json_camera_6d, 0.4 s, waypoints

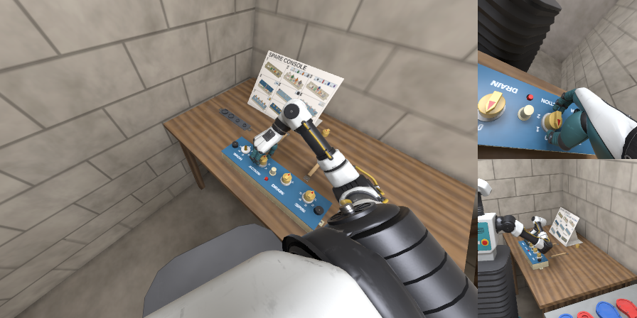R 100 0 658, -1 58 81, -88 37 -28, 40, tips 15 20 124, 24 74 125, 7 74 125, -10 41 63, -22 40 57. Base. Head -25 52. Camera 618, 1 -59 -81
{"arm": {"position": [0.100, 0.000, 0.658], "rotation": [0.468, 0.723, -0.508, -0.884, 0.373, -0.283], "gripper": 0.040, "thumb": [0.015, 0.020, 0.124], "index": [0.024, 0.074, 0.125], "middle": [0.007, 0.074, 0.125], "ring": [-0.010, 0.041, 0.063], "little": [-0.022, 0.040, 0.057]}, "base": [0.000, 0.000, 0.000], "head": [-0.438, 0.909]}

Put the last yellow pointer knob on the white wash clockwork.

{"arm": {"position": [0.094, -0.040, 0.632], "rotation": [0.364, 0.756, -0.543, -0.931, 0.287, -0.226], "gripper": 0.044, "thumb": [0.015, 0.017, 0.124], "index": [0.023, 0.076, 0.125], "middle": [0.007, 0.076, 0.125], "ring": [-0.010, 0.041, 0.066], "little": [-0.022, 0.040, 0.059]}, "base": [0.000, 0.000, 0.001], "head": [-0.435, 0.908]}
